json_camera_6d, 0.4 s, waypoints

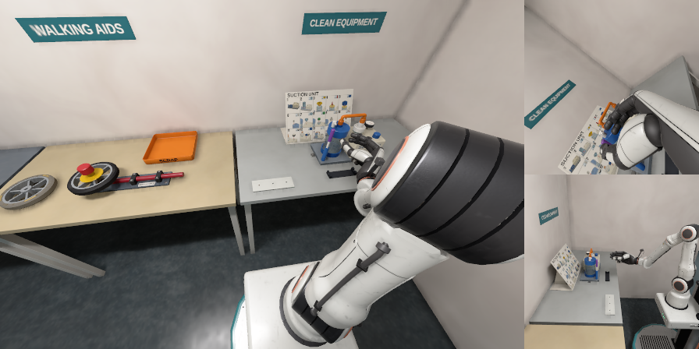R 356 -140 717, -40 -66 63, 92 -28 29, 30, tips 21 41 177, 34 92 178, 10 92 178, -14 57 94, -30 55 85. Base. Camera 691, 0 -68 -74
{"arm": {"position": [0.356, -0.140, 0.717], "rotation": [0.011, -0.696, -0.718, 0.916, -0.281, 0.286], "gripper": 0.030, "thumb": [0.021, 0.041, 0.177], "index": [0.034, 0.092, 0.178], "middle": [0.010, 0.092, 0.178], "ring": [-0.014, 0.057, 0.094], "little": [-0.030, 0.055, 0.085]}, "base": [0.000, 0.000, 0.000]}

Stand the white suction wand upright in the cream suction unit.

{"done": true}
